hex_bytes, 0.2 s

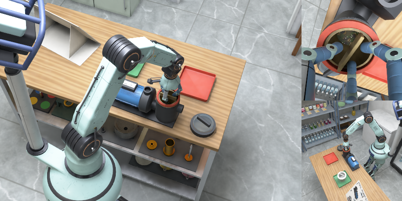R 116 1457 1040, -1 100 0, 39 1 92, 35, tips 0 -26 146, 22 13 146, -22 13 147. Base. Camera 1625, 2 82 57, 100 -2 0

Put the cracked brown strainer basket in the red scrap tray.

800800800800800800CA28008437FF7D57E480B83D7DB808800800800
